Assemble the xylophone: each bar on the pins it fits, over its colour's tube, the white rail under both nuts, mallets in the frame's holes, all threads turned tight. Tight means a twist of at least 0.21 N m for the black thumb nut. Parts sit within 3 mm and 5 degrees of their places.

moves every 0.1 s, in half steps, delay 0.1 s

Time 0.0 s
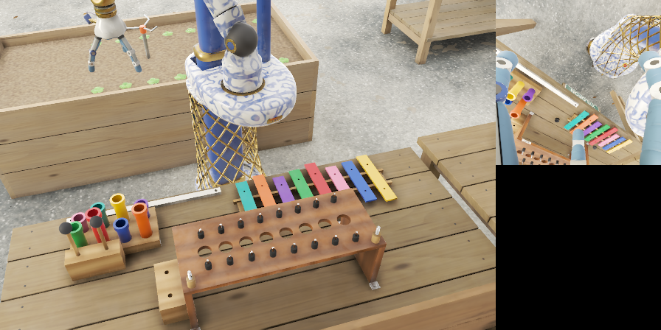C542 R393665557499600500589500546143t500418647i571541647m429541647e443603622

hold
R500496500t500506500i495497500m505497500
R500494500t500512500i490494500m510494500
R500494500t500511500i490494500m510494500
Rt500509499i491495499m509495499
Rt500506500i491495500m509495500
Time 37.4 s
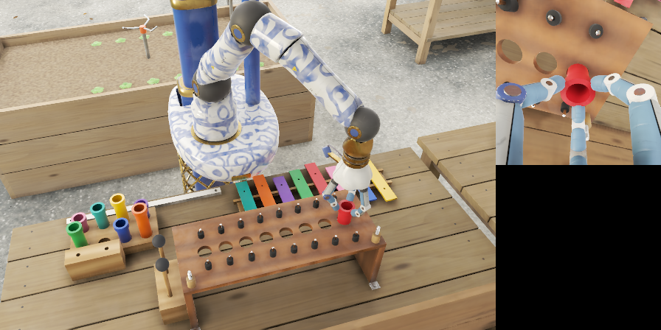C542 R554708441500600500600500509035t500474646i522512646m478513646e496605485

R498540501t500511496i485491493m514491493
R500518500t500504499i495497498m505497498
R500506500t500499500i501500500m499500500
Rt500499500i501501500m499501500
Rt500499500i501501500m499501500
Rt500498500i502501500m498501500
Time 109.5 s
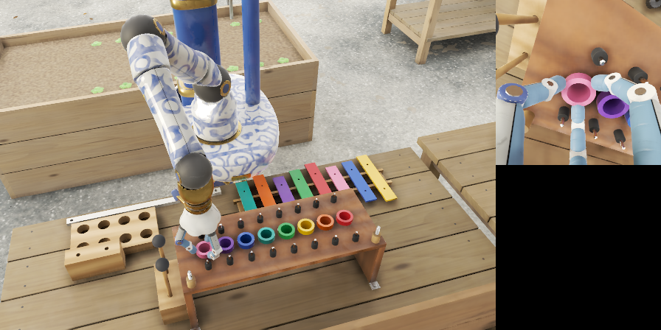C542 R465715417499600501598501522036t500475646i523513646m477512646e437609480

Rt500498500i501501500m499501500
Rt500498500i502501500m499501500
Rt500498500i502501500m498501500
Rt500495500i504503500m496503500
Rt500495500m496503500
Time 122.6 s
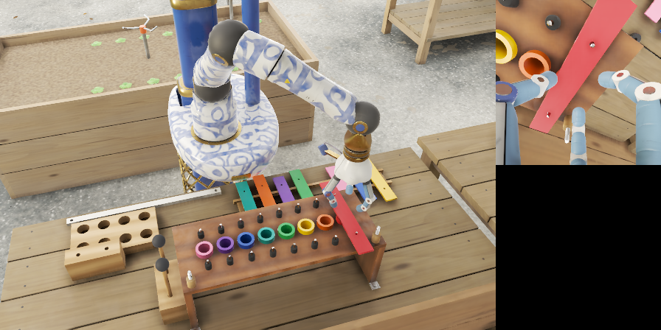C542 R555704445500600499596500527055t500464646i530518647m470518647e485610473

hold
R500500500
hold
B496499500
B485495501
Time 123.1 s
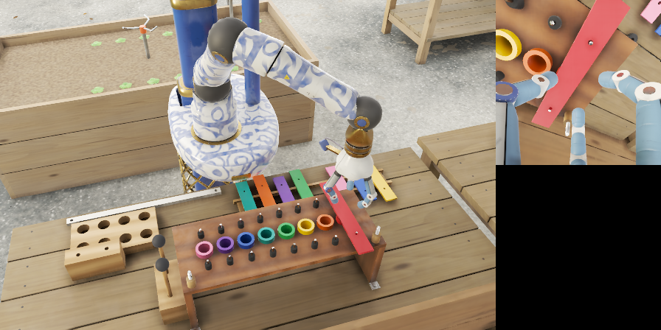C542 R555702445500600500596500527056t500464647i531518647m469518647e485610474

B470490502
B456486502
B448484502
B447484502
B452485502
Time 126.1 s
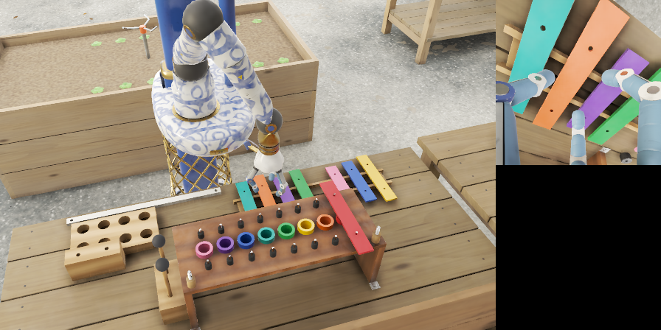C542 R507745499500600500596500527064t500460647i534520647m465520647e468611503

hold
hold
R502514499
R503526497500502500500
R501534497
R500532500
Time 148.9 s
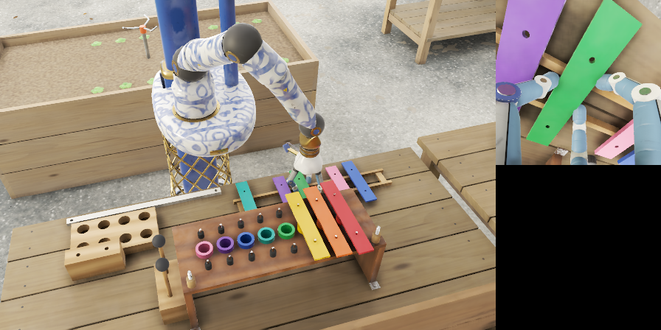C542 R538755507500600500596500527046t500467647i526516646m477516646e490626502

Rt500511497m506491497
Ri493493497m505491497
hold
R499496498t500512496i494492497m504490497
R499478498
R500456500
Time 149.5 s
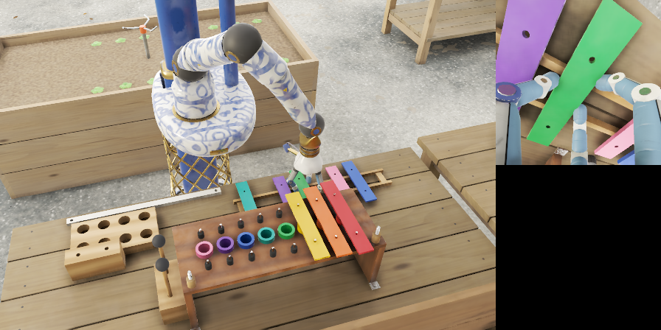C542 R538755507500600500596500527045t500467647i525516645m477516646e490626502

R500432500i492494497m509494496
R500416500
R498408501e451452513
R498406501i496493498m505492498
R500408500i495494498m505493498
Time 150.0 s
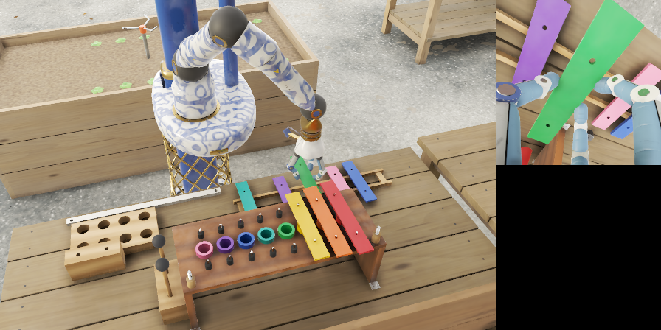C542 R538737507500600499596500527042t500467647i522516645m480516645e481615505

R500410500499500503500
R500410500
R501410497
R496412486
R491418469
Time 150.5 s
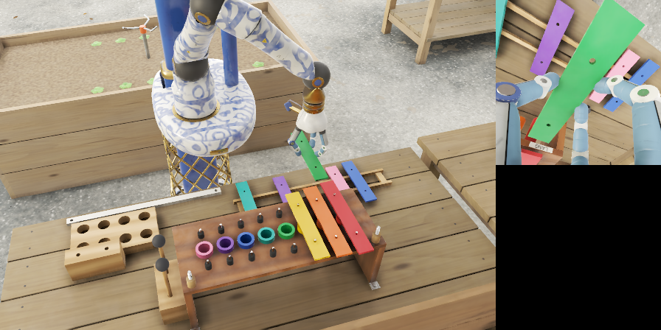C542 R538713506500600499596501527041t500467647i521516645m480516645e471604513

R482436440
R476456412498500501500
R471478390e474518466
R468492383
R465500382
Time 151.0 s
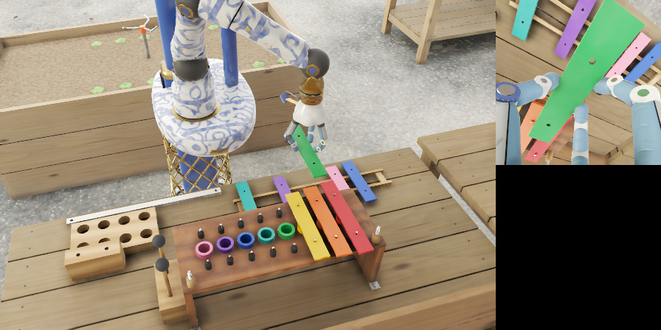C542 R533698489499600498596501527041t500467647i521516645m480516645e462602512

R465500382498500501500
R465502382
R467502381
R467500381496500502500
R468502383
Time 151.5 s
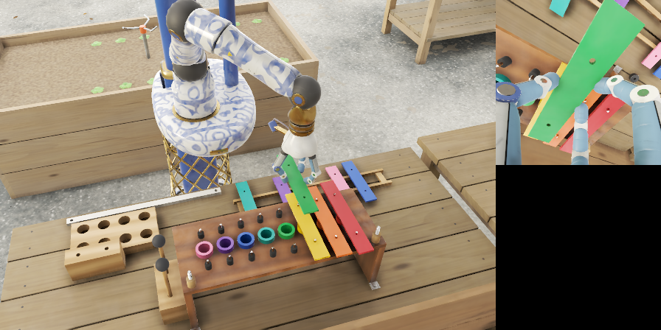C542 R524699458499600499596501527041t500467647i521516645m480516645e458611500

R474518402
R479534424
R488542457
R497540484e500522485
R502526499e497512493
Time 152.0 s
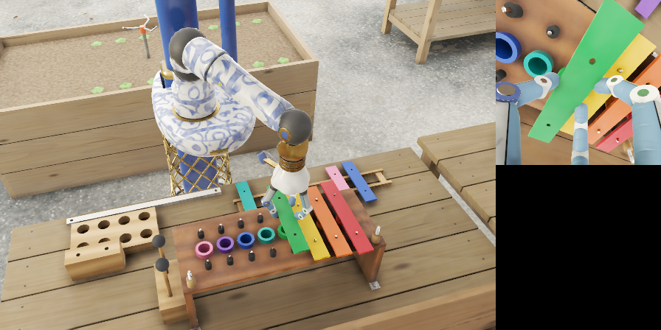C542 R517705435498600498596502527041t500467647i521516645m480516645e460623491

hold
hold
hold
R500500500496500500500
R501504502493502499500
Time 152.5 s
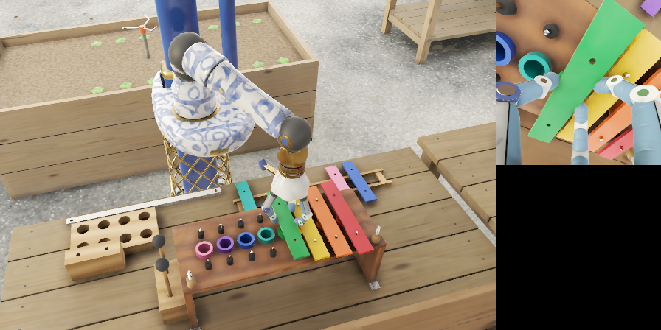C542 R517708435498600497596503527041t500467647i521516645m480516645e459625490

R499506503495502498500
R498508501
R499508498
R500508500498500501500
R500508500
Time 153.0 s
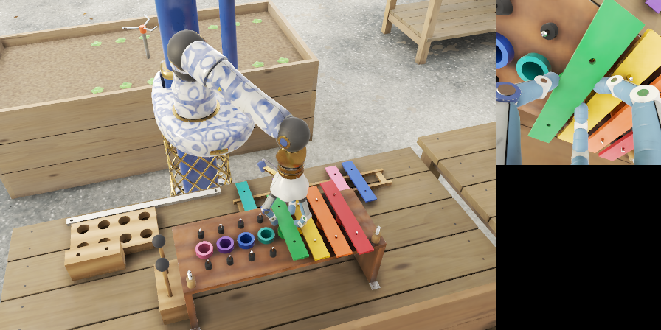C542 R517710435499600494596503526041t500467647i521516645m480516645e458624490

R500508500
R500508500
R500508500
R501508502
R501504502
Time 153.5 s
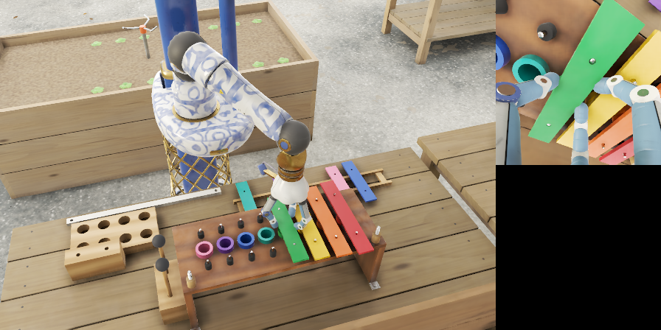C542 R517712435499600493596503526041t500467647i521516645m480516645e459625490

hold
hold
hold
Rt500506498i498497499m502496498
Rt500501500i500500501m500500501
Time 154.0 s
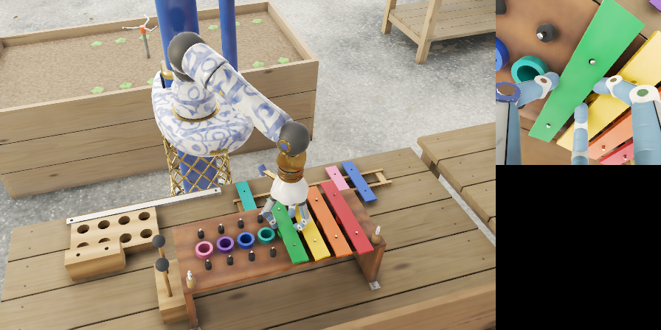C542 R517713435499600493596503526041t500467647i521515644m481516645e459625490

Rt500499500i501501500m499501500
Rt500499500i502501500m498501500
Rt500498500i503502500m498501500
Ri504503500m497502500
Rt500498500i505503501m496502501
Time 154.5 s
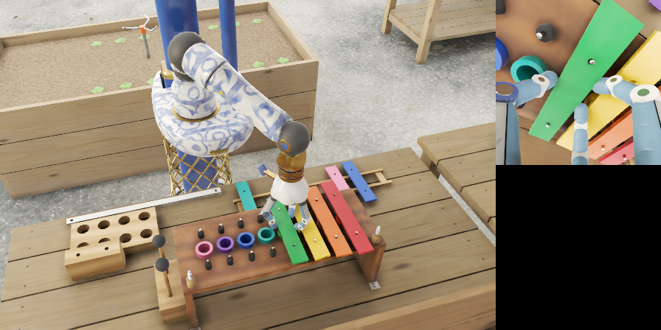C542 R517713435499600493596503526044t500463647i521515644m479516645e459625490

R500502500i505504501m496503500
Rt500501499i505504501m496503500
Rt500502500i506504502
R501490502m497502501
R501472502i507504502m497502501
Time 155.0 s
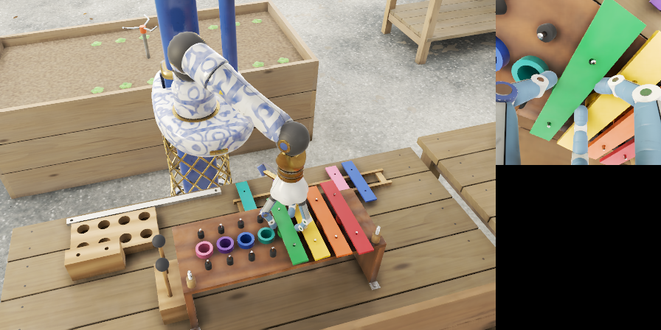C542 R517713435499600493596503526047t500464647i522516644m476518644e459625490

R499452507t500496500i513507502m490505501
R494436516i511504501m491502501
R482442539i506501501
R470466566502500499500i501498501m497499501
R461492589e453442547
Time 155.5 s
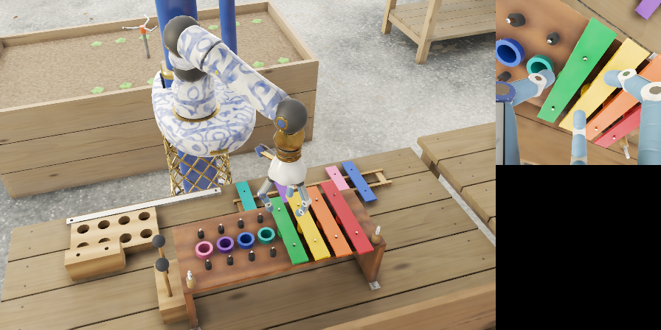C542 R515700441499600493596503526065t500460647i535522646m467521646e456617495

R458508602504500500500
R457518604
R459526601504500500500m499500500
R465530583504500500500
R475532557504500500500
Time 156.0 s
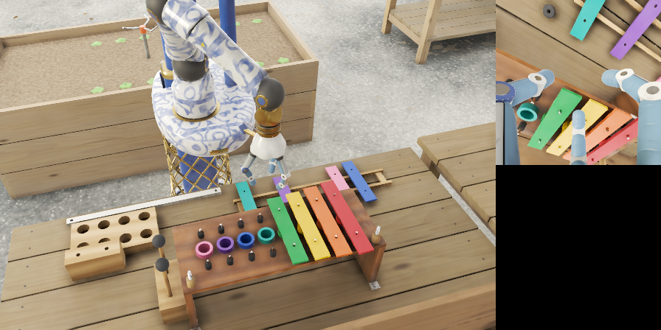C542 R504704466499600494596502526064t500460647i534520647m466520647e447603509

R484534538504500500500
R489538529504500500500
R486552532504500500500
R480572544
R478588554504500498500
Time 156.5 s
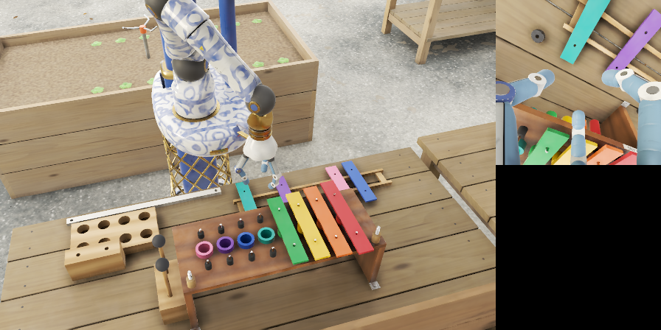C542 R500715476499600497596501526064t500460647i534520647m465520647e446601511

R478594558e516522471
R477594556
R476592554502500499500
R481576546
R486552532503500501500
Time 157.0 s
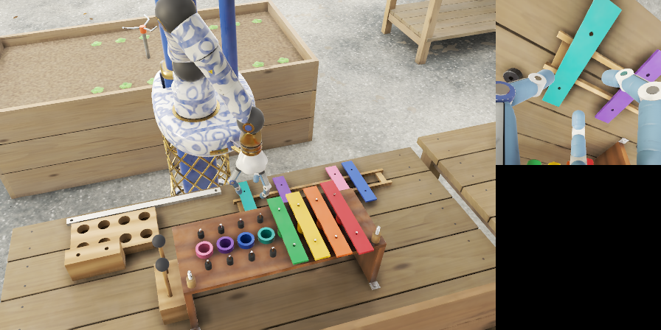C542 R494740491500600499596500526064t500460647i534520647m465520647e452607504

R492530521
hold
hold
hold
hold
hold
